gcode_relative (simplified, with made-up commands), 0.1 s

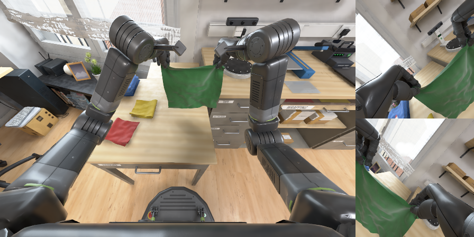R 564 -156 1086, 37 7 -93, 91 20 37, 0, tips 13 42 125, 23 51 126, 3 51 126, -12 46 122, -28 88 110. L 567 49 1087, 37 -8 -93, -91 20 -37, 0, tips 15 -42 125, 23 -51 126, 4 -48 125, -12 -47 122, -28 -49 109. Base. Head 0 49. Camera 106 0 1339, 60 0 -80, 0 -100 0

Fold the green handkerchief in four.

T1 G91 G1 X-0.5 Y0.7 Z-6.8 A0.0 B0.2 C0.0 S0.0
T2 G91 G1 X-0.9 Y1.6 Z-5.2
